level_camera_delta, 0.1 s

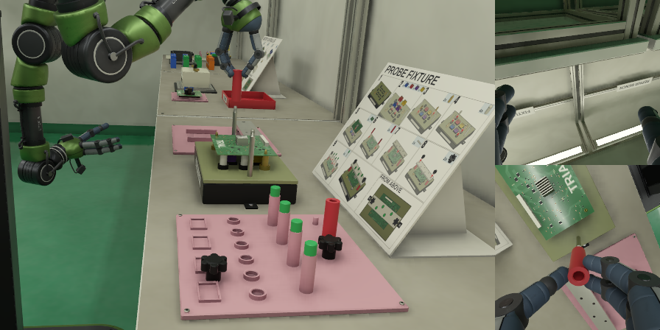R -14 108 1132, 0 100 0, -96 0 28, 13, tips 0 -16 145, 12 14 147, -12 13 147. L -393 354 1440, 86 -31 41, -47 -13 87, 126, tips 0 75 145, 12 -74 147, -12 -74 147. Base. Camera 325, 2 28 96, 100 -6 0

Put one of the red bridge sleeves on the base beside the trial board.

R499507501499500500487t500505498i500496498m500495498 L500500500t500500500i500500500m500500500 B500500500
